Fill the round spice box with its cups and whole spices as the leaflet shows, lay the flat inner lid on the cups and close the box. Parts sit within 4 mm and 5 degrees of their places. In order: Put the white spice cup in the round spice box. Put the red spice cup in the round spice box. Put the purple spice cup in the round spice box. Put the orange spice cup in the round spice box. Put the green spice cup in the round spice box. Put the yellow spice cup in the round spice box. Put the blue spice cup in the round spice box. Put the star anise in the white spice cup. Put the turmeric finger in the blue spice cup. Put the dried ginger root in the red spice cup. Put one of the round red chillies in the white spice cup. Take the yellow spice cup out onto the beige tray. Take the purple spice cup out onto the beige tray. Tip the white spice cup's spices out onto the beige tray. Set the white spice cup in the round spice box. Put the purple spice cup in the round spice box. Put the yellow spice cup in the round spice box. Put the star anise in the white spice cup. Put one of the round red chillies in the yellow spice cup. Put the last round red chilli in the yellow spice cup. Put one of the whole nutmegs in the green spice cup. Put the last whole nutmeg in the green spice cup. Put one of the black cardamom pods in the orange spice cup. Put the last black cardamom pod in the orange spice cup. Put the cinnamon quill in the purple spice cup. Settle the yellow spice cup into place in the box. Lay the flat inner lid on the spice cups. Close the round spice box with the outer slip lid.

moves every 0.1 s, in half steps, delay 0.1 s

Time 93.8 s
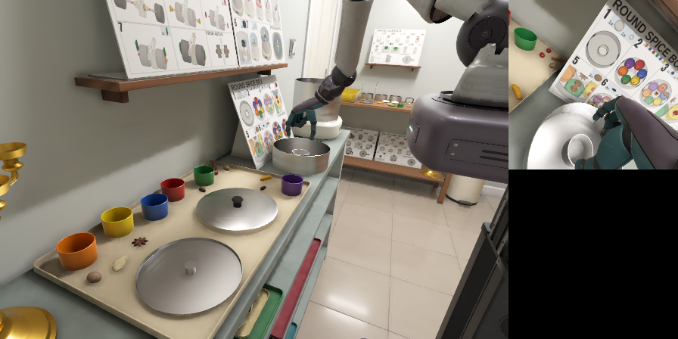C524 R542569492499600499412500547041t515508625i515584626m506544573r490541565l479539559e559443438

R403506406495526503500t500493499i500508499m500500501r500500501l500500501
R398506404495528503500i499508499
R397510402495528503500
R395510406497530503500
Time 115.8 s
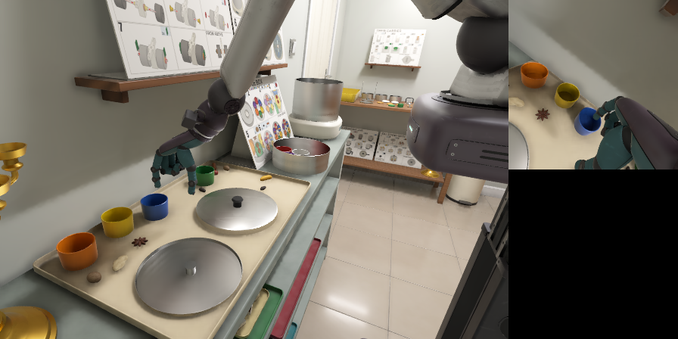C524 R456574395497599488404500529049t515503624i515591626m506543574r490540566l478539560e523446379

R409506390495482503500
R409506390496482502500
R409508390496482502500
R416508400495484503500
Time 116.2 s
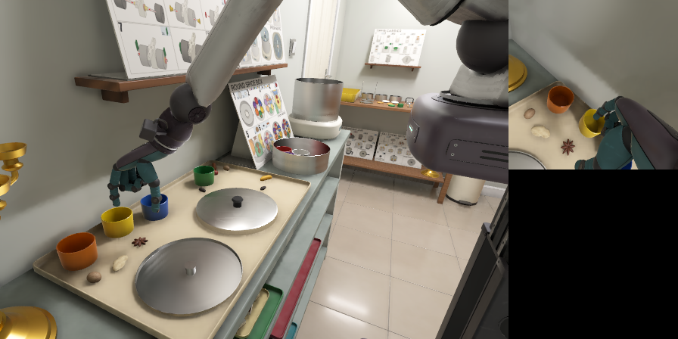C524 R440576377498599486402501519049t515503624i515591626m506543574r490540566l478539560e520452379

R430506416495486503500
R451502441496490502500
R473500466
hold
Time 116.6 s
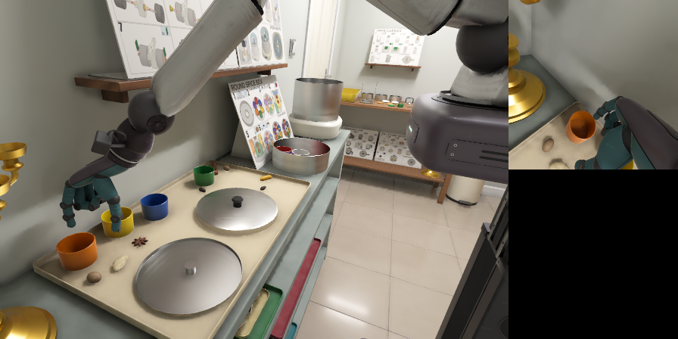C524 R428577362499599483401501510049t515503624i515591626m506543574r490540566l478539560e516462382

hold
hold
hold
R483510497
R467524491
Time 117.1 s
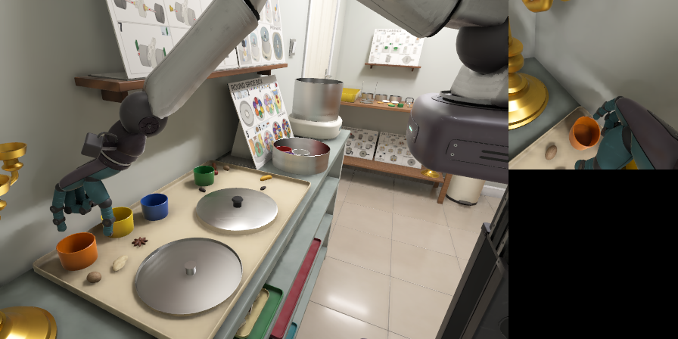C524 R426577360499599483400500509049t515503624i515591626m506543574r490540566l478539560e515463383

R464538493
R473544495
R488540499
R497532499
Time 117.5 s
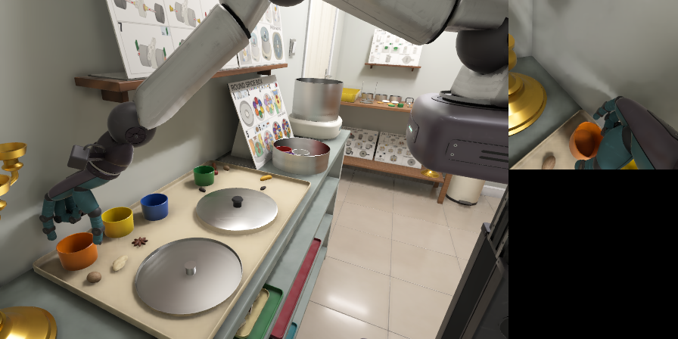C524 R421583359499599483400501509049t515503624i515591626m506543574r490540566l478539560e513472384

R502520499
hold
hold
hold
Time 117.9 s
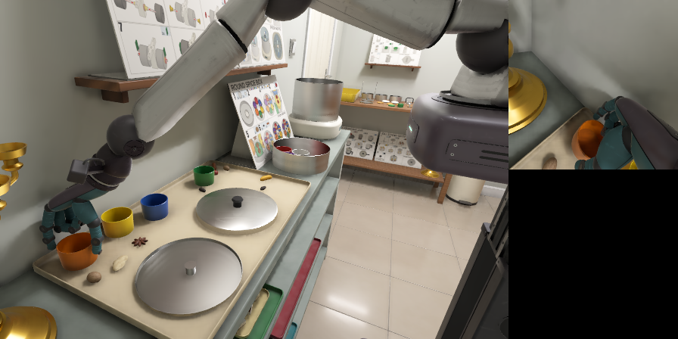C524 R420587359499599483400500509049t515503624i515591626m506543574r490540566l478539560e512476383

hold
hold
hold
R503496501
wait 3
Rt500505500i500495500
Rt500511500i500489500
Rt500511500i500489500
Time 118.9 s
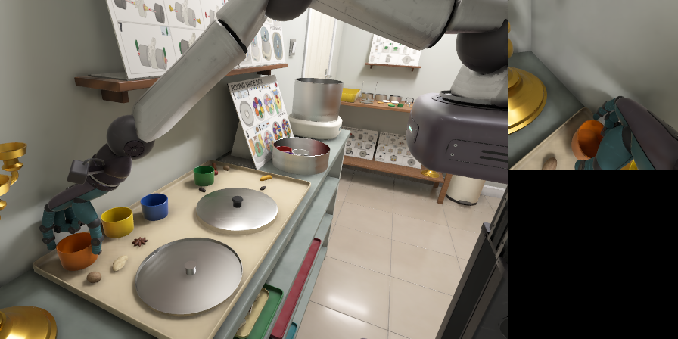C524 R420587359499599483400500509048t515504625i515590626m506543574r490540566l478539560e512476383

Rt499500500i500499500
Rt500503500i500496500m500500499l501500499
Rt501509499i501491499m500500497r500500497l501500497
R505494502t501514499i501486499
R514482507i501488499m500500497r500500497
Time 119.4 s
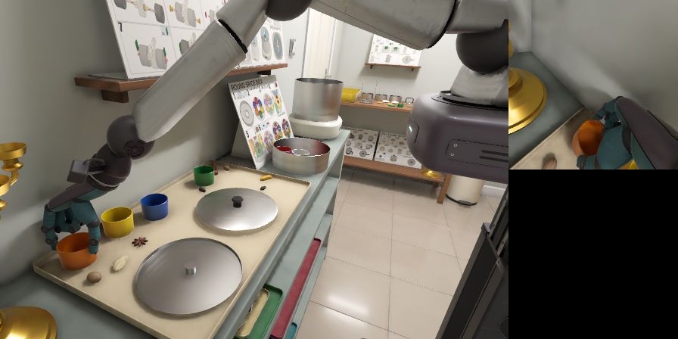C524 R420587359499599483400500509037t515511625i515582626m506543573r490540565l479539559e512476383

R527468516t500516498i501485498m500500497r500500497l501501497
R556464531500498500500m500500497
R584466549500496500500m500500497r500500497
R611474563500494500500m500500497r500500497l500500498
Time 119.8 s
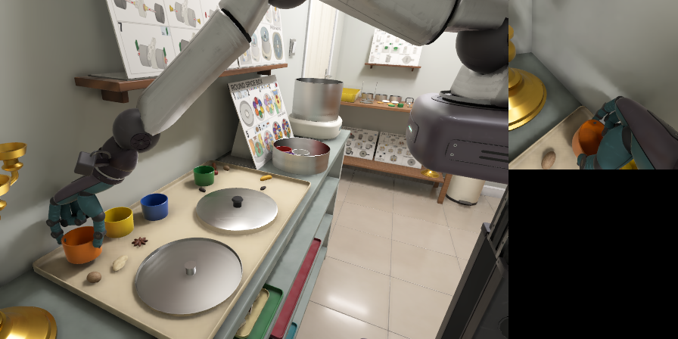C524 R423584361498599483400500509036t515512624i515581625m506543569r490540561l479540555e513470383

R623478571500494500500
R628480575500494500500m500500497r500501497l500500498e535424523
R627482580500494500500e535432532
R625482585499492498500e537442547
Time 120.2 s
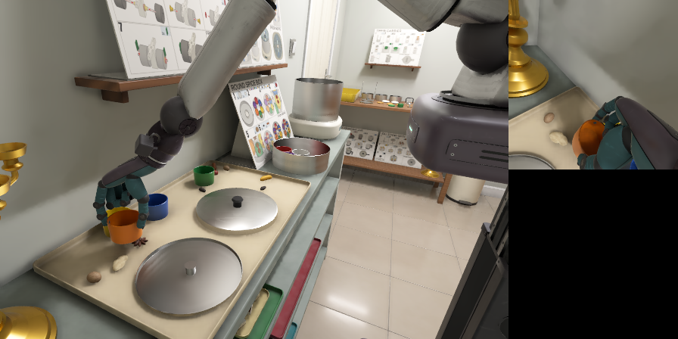C524 R442580371498599483400499506035t515512624i515581625m506544566r491540558l479540553e519456385

R623482589499492498500m500501498r499501499l500501499e538448557
R618482593499492498500
R614482595
R609482602499494498500m500501499r500502499l500501499
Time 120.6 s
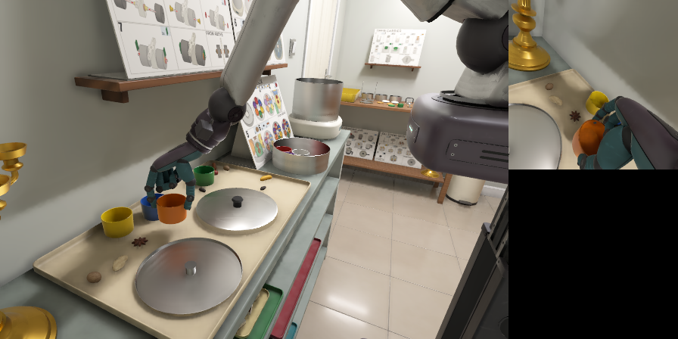C524 R461577386499599483400500502036t515512624i515581625m506544563r490541557l479540552e525446393

R606482605499494498500
R601482609500494500500e556474588
R600482610498494501500e559478580
R598482611498494501500e559482574
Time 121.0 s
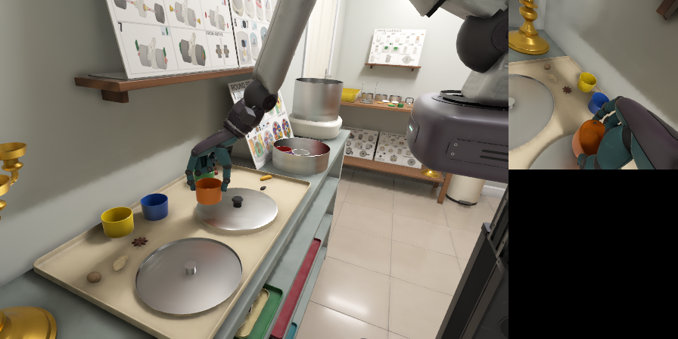C524 R479574402500599483400500499036t515512624i515581625m506545562r490543556l478541551e533441406

R597482614499494498500
R595482615499492498500
R595484615
R596484616500494500500
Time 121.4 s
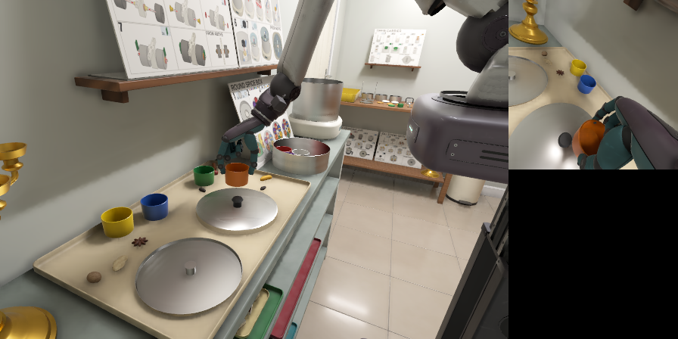C524 R494571421500599483400500495036t515512624i515581625m506545562r490543556l478541551e543438418

R595486615500494500500
R597488614500492500500
R598490611
R601492609499494498500
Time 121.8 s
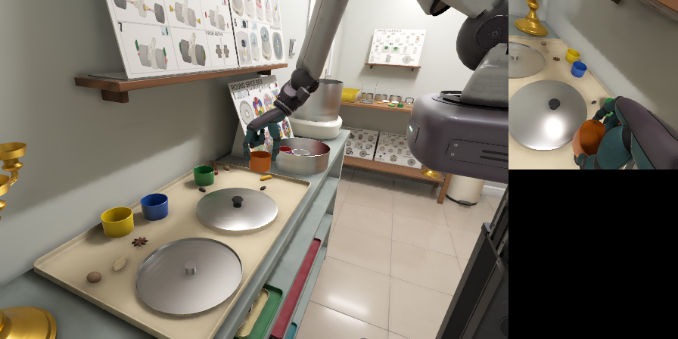C524 R510569440501599483400499492036t515512624i515581625m506545562r490543556l478541551e551437426

R601492609499494498500
R603494609500492500500
R602494607500492500500
R604496606500494500500
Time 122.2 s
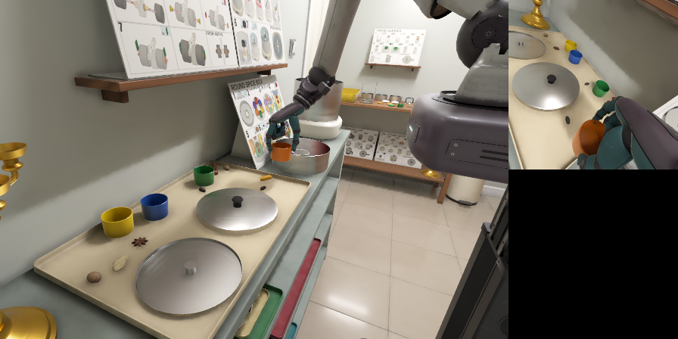C524 R526568458502598483401500488036t515512624i515581625m506545562r490543556l478541551e556440433

R603496602500494500500
R592498590e542534549
R572500570500496500500e536530540
R546502543
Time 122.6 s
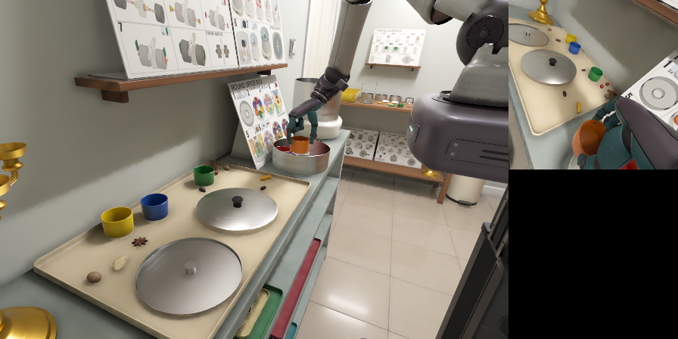C524 R543567475502598483401499484036t515512624i515581625m506545562r490543556l478541551e563445442

hold
hold
hold
hold
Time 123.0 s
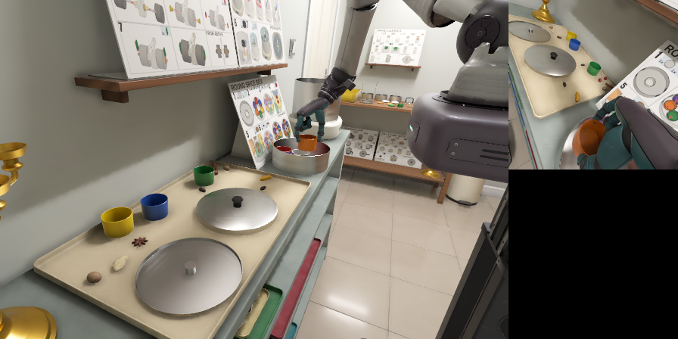C524 R548568480502598482401499483036t515512624i515581625m506545562r490543556l478541551e566448445

hold
hold
R498498496
hold
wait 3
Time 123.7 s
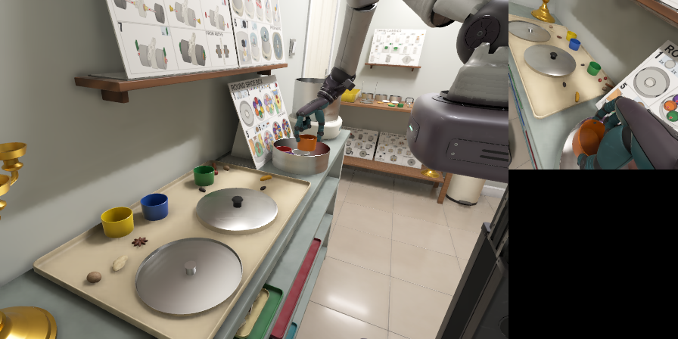C524 R548568480503598483401500484036t515512624i515581625m506545562r490543556l478541551e566448445

R501518497
R500536496
R500552496
R501556497
R503556497
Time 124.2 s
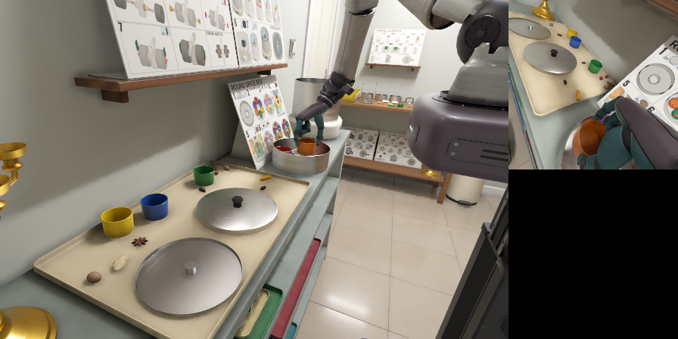C524 R548572480503598483401500483036t515512624i515581625m506545562r490543556l478541551e566451446

R501554497
R501548497t502515499
R501542497
R502536499
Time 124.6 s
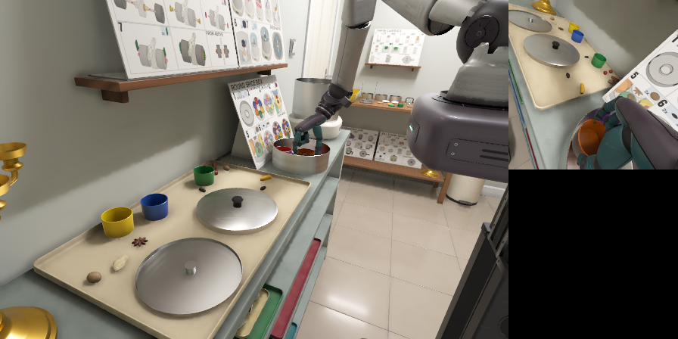C524 R548582480503598482401500483036t515512624i515581625m506545562r490543556l478541551e565458450

R502528499
hold
hold
hold
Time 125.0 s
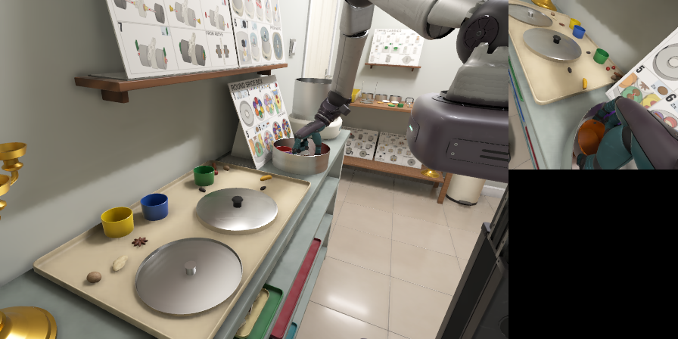C524 R548587480502598483401500483037t516512625i515581625m506545562r490543556l478541551e565462451

R501500497
hold
hold
Rt500508500i500493500
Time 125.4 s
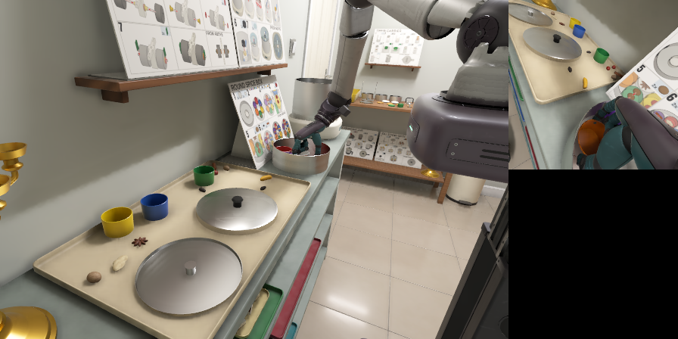C524 R548587480502598483401500484037t516512625i515581625m506545562r490543556l478541551e565463452

Rt499500500i500499500
Rt500498500i500502500
Rt500496500i500504500
Rt500492500i500508500m500499503r500499502l500499501
Ri500508500m500499506r500497503l500498505
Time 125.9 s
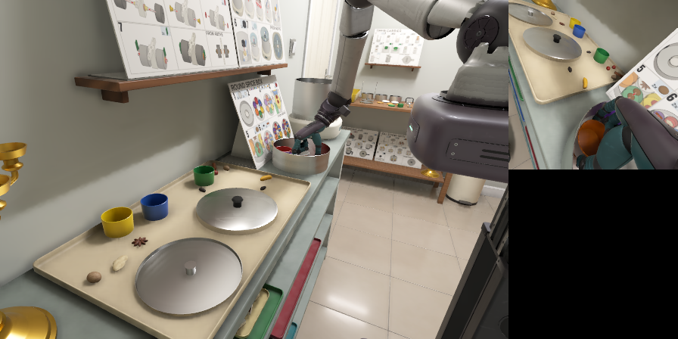C524 R548587480503598483401500484040t516509625i515584625m506545562r490543556l478541551e565463452

Rt499496500i500505500r500498506l500499504
Ri500501500m500500506r500499504l500499503
R501486497m500500506r500500503l501499504
R501466497r500500502l501499504
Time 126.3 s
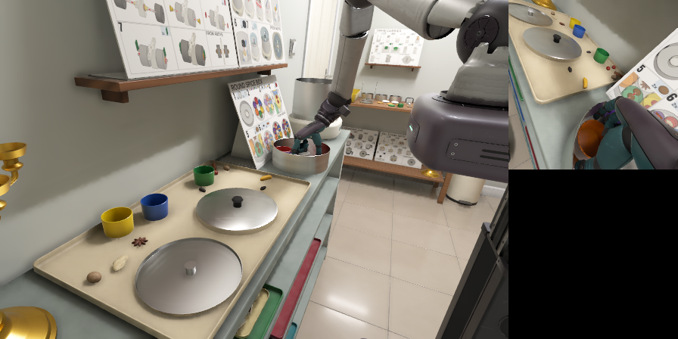C524 R548587480502598483401500484050t515503625i515591625m506544569r490541561l478540555e565463452

R496438495502500499500m500499503r500500502l501500504e501450479
R488410492502502499500r500500502
R462408485506510499500r500500502
R429430471510520502500r500500502
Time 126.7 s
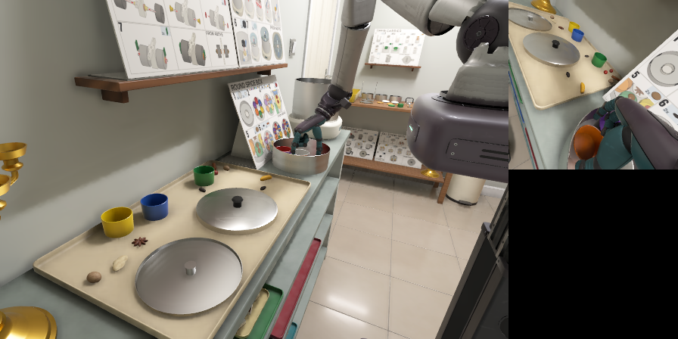C524 R547579480503599483401500484049t515503625i515591625m506543574r490541563l479539559e565456449

R399462459514528502500r500500502
R382488451516532501500
R376500447515532500500
R377506444515532500500
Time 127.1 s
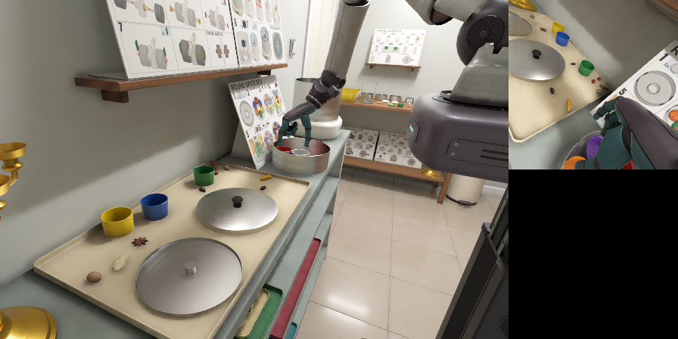C524 R533571475500599490400500497049t515503625i515591625m506543574r490540566l479539560e560445440

R378506442517532499500
R379506439517532499500
R379502439516532497500
R379502439516530497500
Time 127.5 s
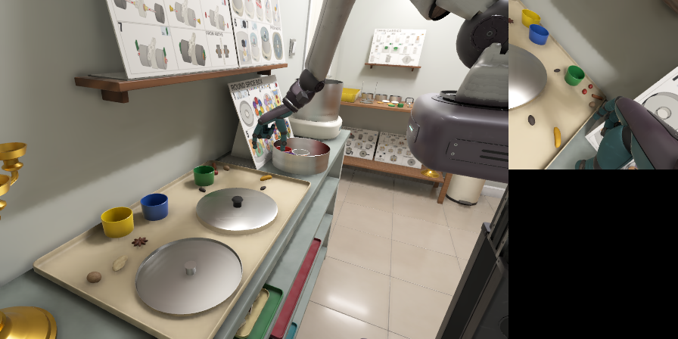C524 R512572467500600499401500515049t515503625i515591625m506543574r490540566l479539560e553441431

R379502439515530495500
R378504442515530495500
R375506445515530495500
R374506448515530495500
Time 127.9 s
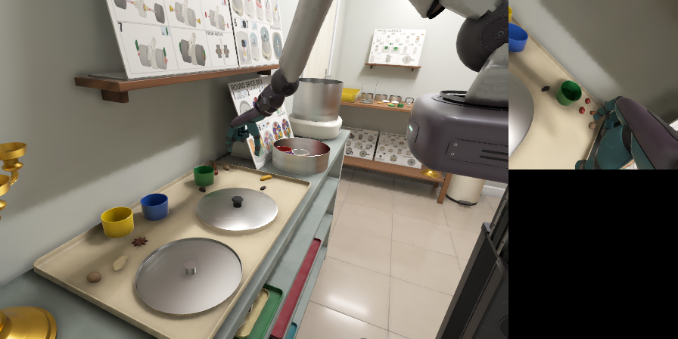C524 R492573458503600507405501532049t515503625i515591625m506543574r490540566l479539560e540441418

R382506455514528496500
R401504462512524497500
R428502474510516498500
hold
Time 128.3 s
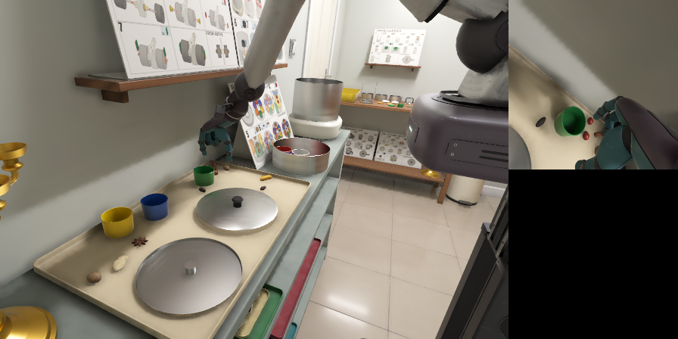C524 R473574450508599513412501547049t515503625i515591625m506543574r490540566l479539560e525448398

hold
R498498501
hold
hold
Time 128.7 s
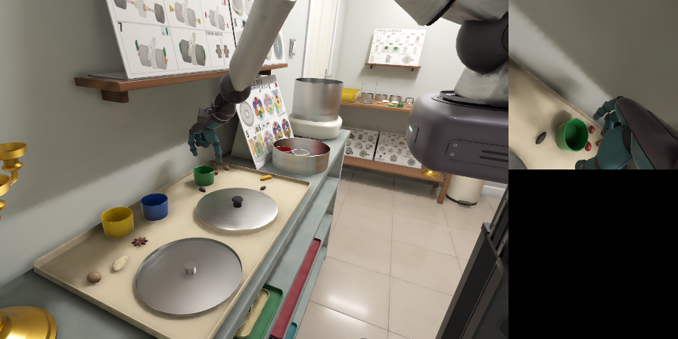C524 R468574449509598515413500550049t515503625i515591625m506543574r490540566l479539560e522451391

hold
hold
R503498503
hold
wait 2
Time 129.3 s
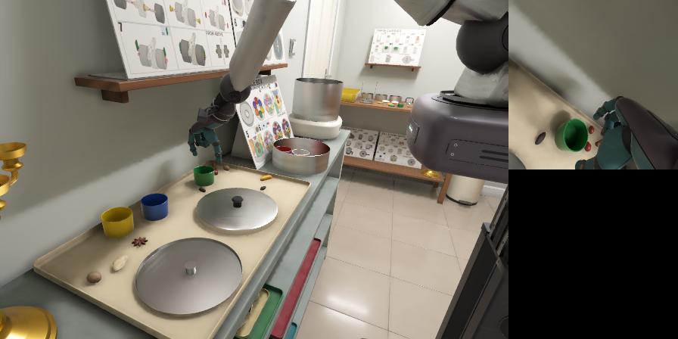C524 R468574449509598515413500550049t515503625i515591625m506543574r490540566l479539560e522451391

R497522503
R490546507500502500500
R490560507
R493558503
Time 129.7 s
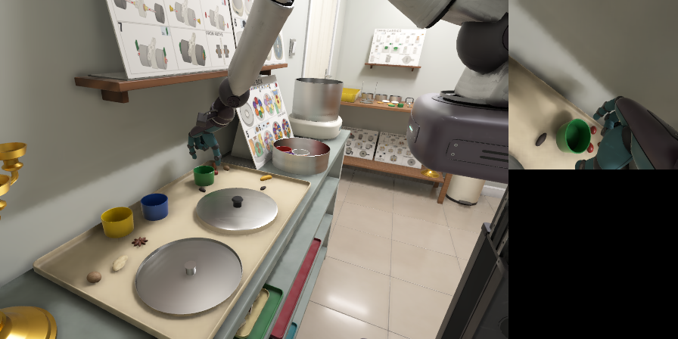C524 R467579449509598515414500550049t515503625i515591625m506543574r490540566l479539560e521453391

R498546501
R500536500
R503522501
hold
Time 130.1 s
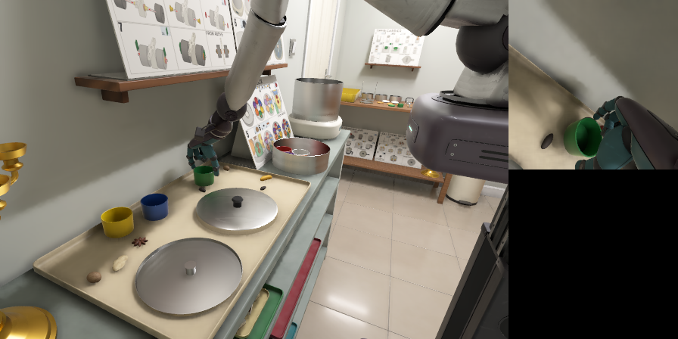C524 R466586450509598515414500551049t515503625i515591625m506543574r490540566l479539560e517461391

hold
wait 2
Rt500510500i500488500
hold
Rt500510500i500489500
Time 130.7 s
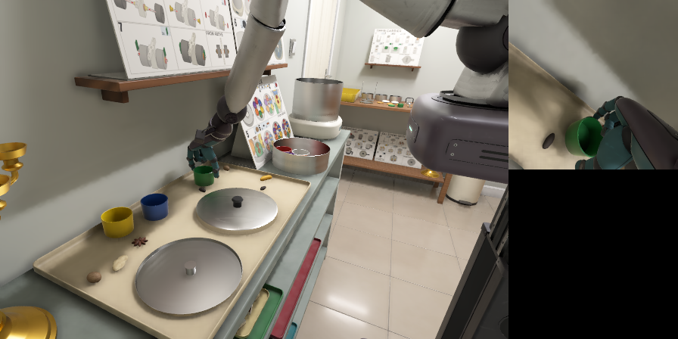C524 R466587450509598515414500551046t515505625i515588626m506543574r490540566l479539560e517463391

Rt500498500i500499500
Rt501504500i501494500m500500499r500500499l500500499
Rt501510499i501489499m500500497r500500497l500500497
Rt501514499i501486499
Rm500500497r500500497
R505490502t500515499i501485498m500500497r500500497l501501498
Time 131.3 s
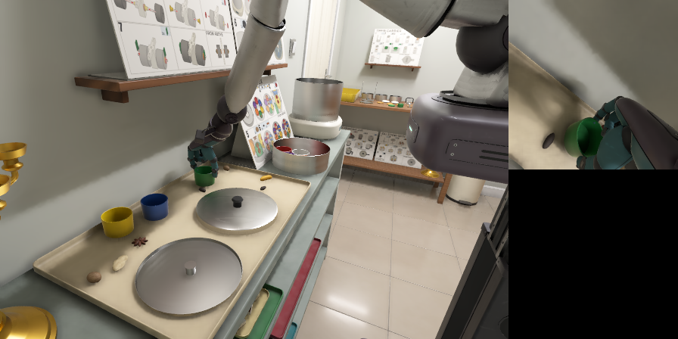C524 R466587450509598515414500551038t515509625i515581626m506543571r490540563l479539557e517463391

R512474503498504501500m500500497l501501498
R534462511498512501500m500500497r500500497l501501498
R563458522500522500500m500500497r500500497l500500498
R591460530500532500500
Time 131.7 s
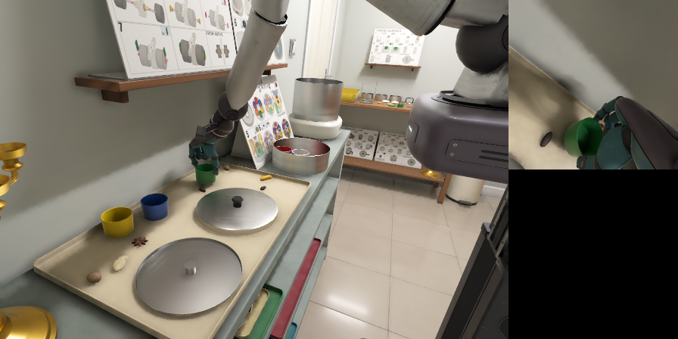C524 R468584450509599515415500552038t515509625i515580625m506543568r490540561l479540555e518460391

R611462539500538500500t501516498m500500497r500501497l500500498
R620464541500542500500
R624466544500544500500
R625466546500546500500t501515499m500501498r499501499l500501499
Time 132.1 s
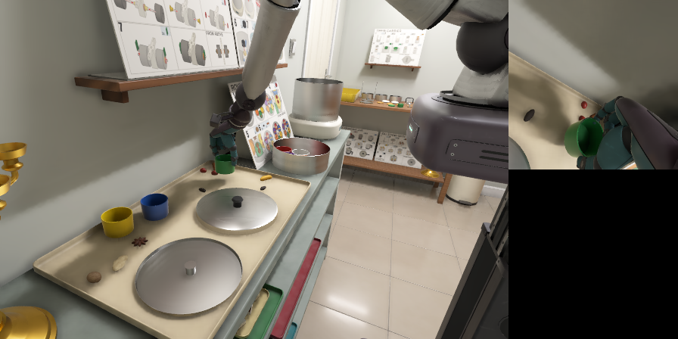C524 R484578455512599512427500568038t515509624i515581625m506543565r491541557l479540553e520454387

R626466548500546500500
R625466550500546500500
R623466551502544499500m500501500r500501499l500501499
R622468554501544497500
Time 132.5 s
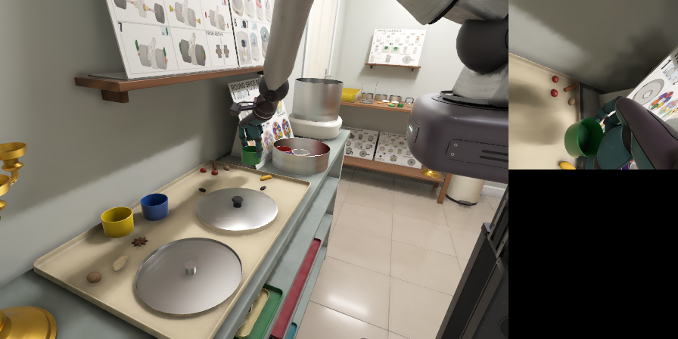C524 R504573463514599509446500584038t515509624i515581625m506544563r490542556l478541552e522449387

R620472555499544498500
R622476558499546498500
R622482558500546500500
R623488560500546500500
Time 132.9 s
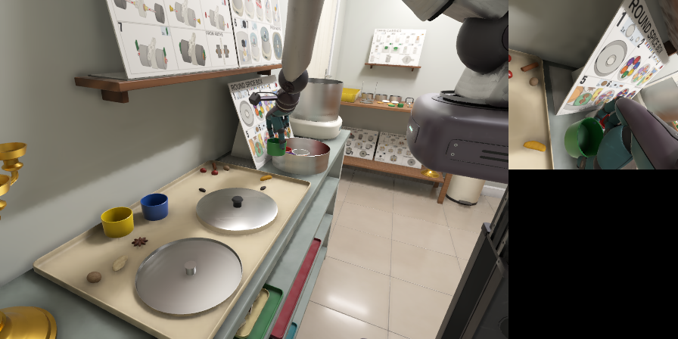C524 R524568471516599505469500595039t515509624i515581625m506545563r490543556l478542551e525445392

R622492563500544500500
R622496563500544500500
R621502565500544500500
R611504559502540499500
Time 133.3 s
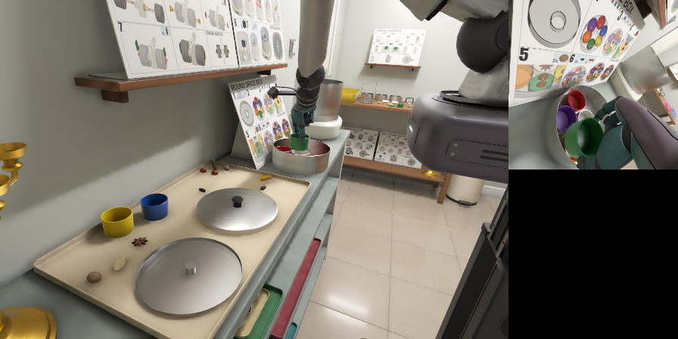C524 R543567481517599501494500600039t515509624i515581625m506545563r490543556l478542551e528445402

R594506551502534499500
R567506535502524499500
R538502520500514500500
hold
